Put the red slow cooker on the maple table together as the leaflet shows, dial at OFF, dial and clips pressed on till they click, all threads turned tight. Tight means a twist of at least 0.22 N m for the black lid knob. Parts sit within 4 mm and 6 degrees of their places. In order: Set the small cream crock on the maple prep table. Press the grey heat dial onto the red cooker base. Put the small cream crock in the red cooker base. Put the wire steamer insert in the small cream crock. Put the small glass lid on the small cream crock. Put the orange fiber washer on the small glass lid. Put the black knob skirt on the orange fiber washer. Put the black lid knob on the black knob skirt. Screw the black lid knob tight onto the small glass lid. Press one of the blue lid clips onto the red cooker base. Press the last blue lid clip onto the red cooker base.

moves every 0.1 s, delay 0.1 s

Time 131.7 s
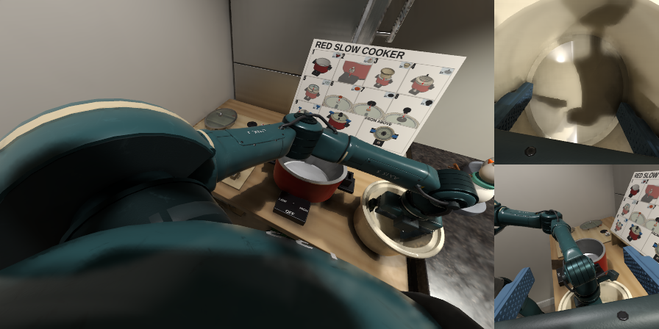C549 R617542281425518563564500577110e609571205 L597623299503600506587500451103e526559323 E550549

hold
hold
hold
hold
hold
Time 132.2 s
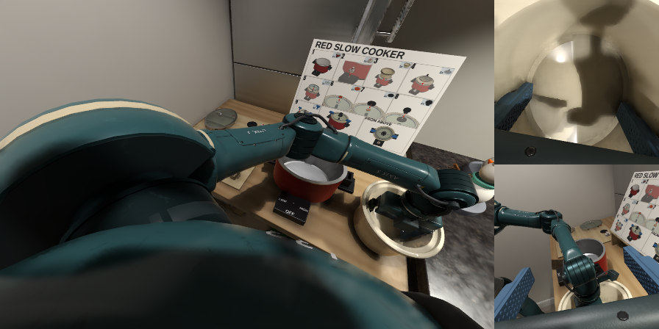C549 R617542281425518563564500577110e609571205 L597623299503600506587500451103e526559323 E550549

hold
hold
hold
hold
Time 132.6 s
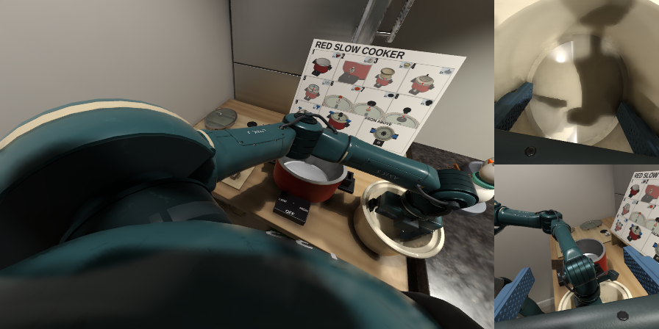C549 R617542281425518563564500577110e609571205 L597623299503600506587500451103e526559323 E550549

hold
hold
hold
hold
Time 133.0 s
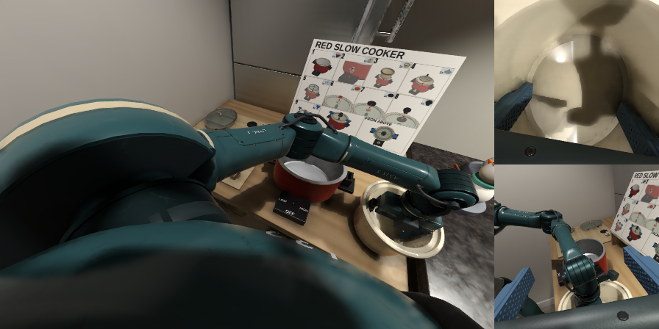C549 R617542281425518563564500577110e609571205 L597623299503600506587500451103e526559323 E550549

hold
hold
hold
hold
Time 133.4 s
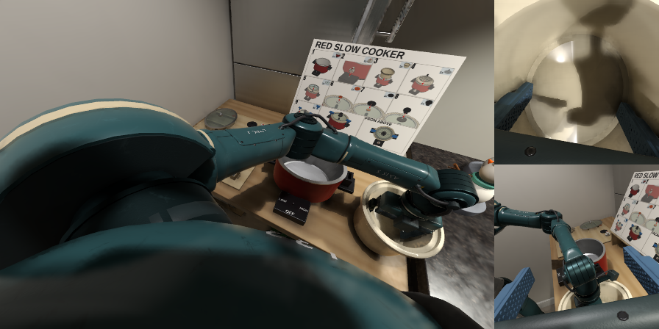C549 R617542281425518563564500577110e609571205 L597623299503600506587500451103e526559323 E550549

hold
hold
hold
hold
